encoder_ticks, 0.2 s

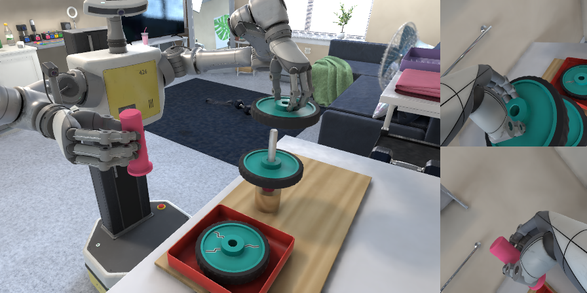R joints 31 80 -2 108 -124 39 -63, 677 -352 356, 69 72 -11, 72 -69 0, 26, tips 15 28 133, 26 70 135, 7 70 135, -11 70 131. L joints 91 40 -48 91 68 -91 48, 724 46 319, 2 0 -100, -95 31 -2, 44, tips 14 -21 134, 25 -80 135, 6 -82 135, -11 -75 132. Torso joints 596. Base. Camera 1084 -586 580, -59 65 -48, 74 67 0
2406,2955,2025,3281,641,2497,1336,26,15,28,133,26,70,135,7,70,135,-11,70,131,3083,2499,1496,3086,2822,1009,2593,44,14,-21,134,25,-80,135,6,-82,135,-11,-75,132,596,0,0,2048

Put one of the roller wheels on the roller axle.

2406,2955,2025,3282,641,2497,1336,11,15,79,107,22,39,121,6,55,128,-11,64,129,3091,2464,1485,3076,2810,1013,2606,29,19,-74,110,22,-46,123,7,-62,129,-11,-74,132,596,0,0,2048
